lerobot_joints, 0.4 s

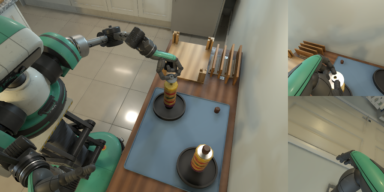R joints 51 -2 -1 139 -20 -88 100, 505 -250 460, 93 32 17, 34 -93 -11, 96, tips 15 -12 123, 21 106 124, 4 106 125, -13 107 122, -28 104 102. L joints 52 62 -20 123 52 -87 89, 539 267 225, 36 -44 -82, -77 -64 0, 7, tips 18 -31 106, 18 -61 108, 7 -44 65, -10 -42 58, -21 -41 53. Torso joints 230. Base. Camera 641 -253 855, -24 53 -82, 94 34 -6
{"right_j1.pos": 51.4, "right_j2.pos": -2.0, "right_j3.pos": -1.4, "right_j4.pos": 138.8, "right_j5.pos": -20.2, "right_j6.pos": -87.5, "right_j7.pos": 99.8, "right_grip.pos": 100, "right_thumb_x.pos": 14.9, "right_thumb_y.pos": -12.0, "right_thumb_z.pos": 123.1, "right_index_x.pos": 21.1, "right_index_y.pos": 105.7, "right_index_z.pos": 124.2, "right_middle_x.pos": 4.0, "right_middle_y.pos": 106.3, "right_middle_z.pos": 125.3, "right_ring_x.pos": -12.5, "right_ring_y.pos": 106.7, "right_ring_z.pos": 121.6, "right_little_x.pos": -28.1, "right_little_y.pos": 104.4, "right_little_z.pos": 102.2, "left_j1.pos": 51.5, "left_j2.pos": 62.5, "left_j3.pos": -19.7, "left_j4.pos": 122.9, "left_j5.pos": 51.7, "left_j6.pos": -87.2, "left_j7.pos": 88.8, "left_grip.pos": 7, "left_thumb_x.pos": 18.0, "left_thumb_y.pos": -31.3, "left_thumb_z.pos": 106.3, "left_index_x.pos": 18.0, "left_index_y.pos": -61.3, "left_index_z.pos": 108.1, "left_middle_x.pos": 6.6, "left_middle_y.pos": -44.3, "left_middle_z.pos": 64.6, "left_ring_x.pos": -10.2, "left_ring_y.pos": -41.6, "left_ring_z.pos": 57.9, "left_little_x.pos": -21.4, "left_little_y.pos": -41.1, "left_little_z.pos": 52.5, "t1.pos": 229.6, "forward.pos": 0.0, "left.pos": 0.0, "turn_left.pos": 0.0}

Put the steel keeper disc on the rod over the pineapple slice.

{"right_j1.pos": 51.4, "right_j2.pos": -2.0, "right_j3.pos": -1.4, "right_j4.pos": 138.8, "right_j5.pos": -20.2, "right_j6.pos": -87.5, "right_j7.pos": 99.9, "right_grip.pos": 100, "right_thumb_x.pos": 14.9, "right_thumb_y.pos": -12.0, "right_thumb_z.pos": 123.1, "right_index_x.pos": 21.1, "right_index_y.pos": 105.6, "right_index_z.pos": 124.3, "right_middle_x.pos": 3.9, "right_middle_y.pos": 106.3, "right_middle_z.pos": 125.3, "right_ring_x.pos": -12.6, "right_ring_y.pos": 106.7, "right_ring_z.pos": 121.6, "right_little_x.pos": -28.1, "right_little_y.pos": 104.3, "right_little_z.pos": 102.2, "left_j1.pos": 50.5, "left_j2.pos": 62.8, "left_j3.pos": -19.6, "left_j4.pos": 123.1, "left_j5.pos": 51.4, "left_j6.pos": -86.2, "left_j7.pos": 88.8, "left_grip.pos": 0, "left_thumb_x.pos": 17.8, "left_thumb_y.pos": -33.9, "left_thumb_z.pos": 105.2, "left_index_x.pos": 18.9, "left_index_y.pos": -56.3, "left_index_z.pos": 105.9, "left_middle_x.pos": 6.6, "left_middle_y.pos": -44.4, "left_middle_z.pos": 64.6, "left_ring_x.pos": -10.5, "left_ring_y.pos": -41.9, "left_ring_z.pos": 57.6, "left_little_x.pos": -20.9, "left_little_y.pos": -40.6, "left_little_z.pos": 53.2, "t1.pos": 229.6, "forward.pos": 0.1, "left.pos": 0.0, "turn_left.pos": 0.0}
